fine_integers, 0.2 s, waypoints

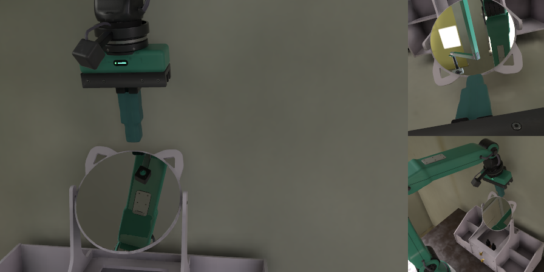R 322 197 340, 17 10 -98, -70 71 -5, 0. Camera 18 -304 477, 64 73 -24, 76 -65 2
32197,19714,33984,-11300,27196,455,0

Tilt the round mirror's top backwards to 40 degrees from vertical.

30937,18501,37583,-11296,27185,475,4000
